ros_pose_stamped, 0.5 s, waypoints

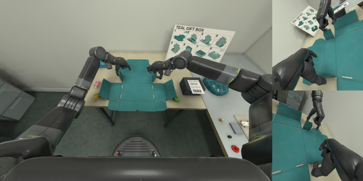R 543 -122 92, 8 9 -99, 62 77 12, 28, tips 16 17 107, 16 77 107, 6 43 74, -10 40 66, -21 39 59. L 592 91 83, 6 -10 -99, -49 86 -12, 57, tips 15 2 125, 15 -96 126, 6 -44 74, -10 -40 66, -21 -39 60. Base. Head 0 52. Camera 94 -1 556, 57 0 -82, 0 -100 0
right_pose: {position: {x: 0.5430, y: -0.1215, z: 0.0920}, orientation: {x: 0.332, y: 0.941, z: 0.057, w: 0.023}}
right_gripper: {position: 0.0284}
right_thumb: {thumb_x: 0.0156, thumb_y: 0.0168, thumb_z: 0.1066}
right_index: {index_x: 0.0161, index_y: 0.0768, index_z: 0.1074}
right_middle: {middle_x: 0.0064, middle_y: 0.0435, middle_z: 0.0739}
right_ring: {ring_x: -0.0096, ring_y: 0.0402, ring_z: 0.0657}
right_little: {little_x: -0.0209, little_y: 0.0393, little_z: 0.0594}
left_pose: {position: {x: 0.5918, y: 0.0910, z: 0.0833}, orientation: {x: -0.255, y: 0.965, z: -0.057, w: 0.017}}
left_gripper: {position: 0.0569}
left_thumb: {thumb_x: 0.0149, thumb_y: 0.0021, thumb_z: 0.1248}
left_index: {index_x: 0.0151, index_y: -0.0960, index_z: 0.1257}
left_middle: {middle_x: 0.0062, middle_y: -0.0436, middle_z: 0.0738}
left_ring: {ring_x: -0.0096, ring_y: -0.0402, ring_z: 0.0665}
left_little: {little_x: -0.0215, little_y: -0.0389, little_z: 0.0597}
base: {forward: 0.0000, left: 0.0000, turn_left: 0.000}
head: {pan: 0.002, tilt: 0.908}

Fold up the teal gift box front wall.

right_pose: {position: {x: 0.3720, y: -0.0912, z: 0.0812}, orientation: {x: 0.528, y: 0.842, z: 0.092, w: 0.058}}
right_gripper: {position: 0.0282}
right_thumb: {thumb_x: 0.0156, thumb_y: 0.0167, thumb_z: 0.1066}
right_index: {index_x: 0.0160, index_y: 0.0768, index_z: 0.1073}
right_middle: {middle_x: 0.0065, middle_y: 0.0432, middle_z: 0.0744}
right_ring: {ring_x: -0.0097, ring_y: 0.0402, ring_z: 0.0659}
right_little: {little_x: -0.0210, little_y: 0.0393, little_z: 0.0590}
left_pose: {position: {x: 0.5169, y: 0.0311, z: 0.0920}, orientation: {x: -0.215, y: 0.977, z: -0.005, w: -0.001}}
left_gripper: {position: 0.0572}
left_thumb: {thumb_x: 0.0149, thumb_y: 0.0026, thumb_z: 0.1249}
left_index: {index_x: 0.0152, index_y: -0.0961, index_z: 0.1257}
left_middle: {middle_x: 0.0062, middle_y: -0.0435, middle_z: 0.0745}
left_ring: {ring_x: -0.0096, ring_y: -0.0402, ring_z: 0.0666}
left_little: {little_x: -0.0212, little_y: -0.0389, little_z: 0.0600}
base: {forward: -0.0001, left: 0.0000, turn_left: 0.000}
